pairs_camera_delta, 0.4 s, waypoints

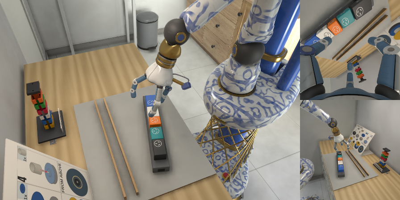R -2 7 802, -31 78 54, -75 15 -65, 100, tips 0 -58 147, 50 29 147, -50 29 146. Base. Camera 768, 0 -71 -71

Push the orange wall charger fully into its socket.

position x=+9 y=-20 z=-13 rotation rx=-7.3 ry=-8.0 rz=+7.7 grip=+1 thumb thumb_x=+0 thumb_y=+0 thumb_z=+0 index index_x=+1 index_y=+0 index_z=+0 middle middle_x=+0 middle_y=+0 middle_z=+0 | base forward=+0 left=+0 turn_left=+0.0
